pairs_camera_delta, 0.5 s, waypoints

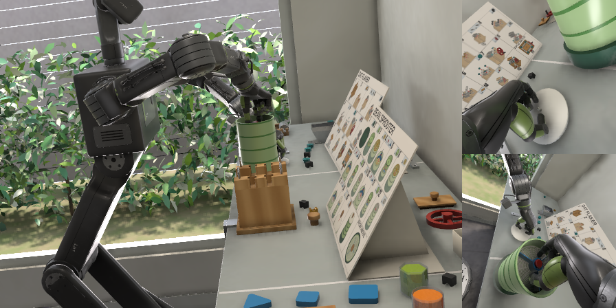R 72 -92 1813, 12 96 25, 51 -28 81, 24, tips 15 19 124, 15 73 125, 7 43 72, -10 40 63, -22 40 56. L 145 23 2053, 18 96 21, -82 3 57, 14, tips 17 -27 106, 17 -67 107, 6 -43 74, -10 -40 66, -22 -39 60. Base. Camera 583, -13 -96 -26

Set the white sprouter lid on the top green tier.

R: position x=+23 y=-44 z=-43 grip=+1 thumb thumb_x=+0 thumb_y=+0 thumb_z=+0 index index_x=+0 index_y=+0 index_z=+0 middle middle_x=+0 middle_y=+0 middle_z=+1 ring ring_x=+0 ring_y=+0 ring_z=+3 little little_x=+0 little_y=-1 little_z=+3 | L: position x=+0 y=+4 z=+2 rotation rx=-0.1 ry=+0.0 rz=+0.0 grip=+1 thumb thumb_x=+0 thumb_y=+1 thumb_z=+2 index index_x=+0 index_y=+1 index_z=+0 middle middle_x=+0 middle_y=+0 middle_z=+0 ring ring_x=+0 ring_y=+0 ring_z=+0 little little_x=+0 little_y=+0 little_z=+0 | base forward=+0 left=+0 turn_left=+0.0
